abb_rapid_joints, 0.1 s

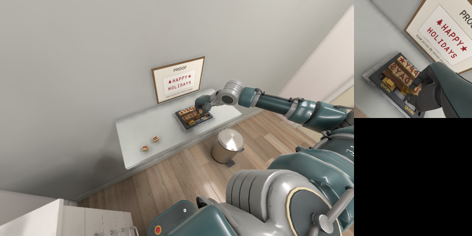R joints 108 99 -117 123 69 -49 22, 428 -357 915, 0 0 -100, 99 16 0, 0, tips 15 38 124, 16 59 125, 7 44 63, -10 42 56, -22 41 51. Torso joints 667. Camera 118 -43 1384, 56 -31 -77, -49 -87 0
MoveAbsJ [108.2,98.6,-117.1,123.2,69.5,-48.9,21.9], vmax, fine, tool0;
g_MoveTo 0.0;
Set_thumb [15.1,37.7,124.1];
Set_index [16.2,59.0,125.2];
Set_middle [6.7,43.9,63.2];
Set_ring [-9.6,41.9,56.3];
Set_little [-21.7,41.2,51.1];
Set_torso [667.0];

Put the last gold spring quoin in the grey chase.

MoveAbsJ [109.3,100.2,-120.0,121.4,63.2,-49.5,30.1], vmax, fine, tool0;
g_MoveTo 0.1;
Set_thumb [16.1,48.4,120.7];
Set_index [17.7,48.1,121.6];
Set_middle [6.7,44.4,62.6];
Set_ring [-10.6,42.9,55.4];
Set_little [-21.6,42.1,51.3];
Set_torso [667.9];
